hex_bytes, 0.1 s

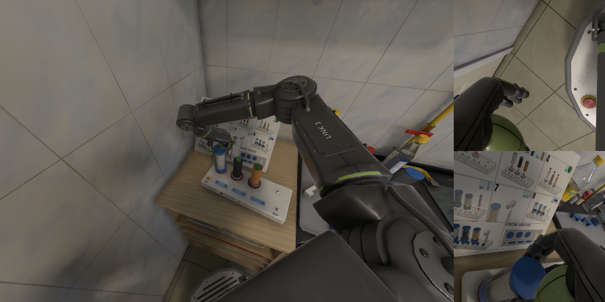R -27 450 456, 1 100 0, 90 -1 44, 49, tips 15 14 125, 24 78 125, 7 79 125, -10 42 56, -22 41 51. L -234 958 -186, 54 61 -59, 69 -71 -10, 96, tips 15 12 123, 21 -106 124, 4 -106 125, -13 -107 122, -28 -104 102. Base. Head -25 45. Camera 1445, 0 71 71, 100 0 0

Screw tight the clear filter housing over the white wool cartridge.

7FF8017FA7F57F4865A2F800800800800800800800800800800800800800800800800800800800800800000800800800800800800800800800800800800800800800800800800800800
